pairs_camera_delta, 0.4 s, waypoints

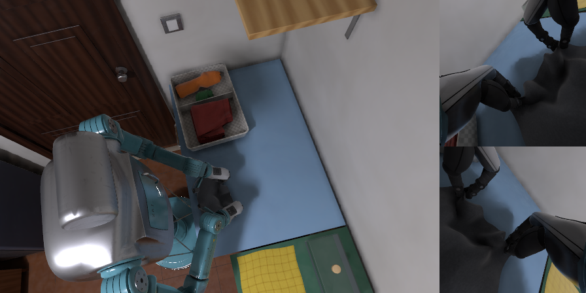R 62 287 1169, 7 37 93, 84 -52 14, 1, tips 13 34 125, 21 49 125, 5 52 126. L 11 156 1227, 8 37 93, -99 12 3, 0, tips 14 -34 125, 21 -49 125, 6 -50 125. Base. Camera 2044, -7 -37 -93

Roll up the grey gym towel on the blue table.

R: position x=+9 y=+4 z=-21 rotation rx=+0.3 ry=+2.5 rz=+6.0 grip=-1 thumb thumb_x=+5 thumb_y=+31 thumb_z=-13 index index_x=-1 index_y=-17 index_z=-8 middle middle_x=+0 middle_y=-10 middle_z=-5 | L: position x=+3 y=-18 z=-12 rotation rx=-0.5 ry=-2.1 rz=-5.3 grip=-1 thumb thumb_x=+4 thumb_y=-31 thumb_z=-13 index index_x=-2 index_y=+18 index_z=-9 middle middle_x=-1 middle_y=+8 middle_z=-5 | base forward=+0 left=+0 turn_left=+0.0
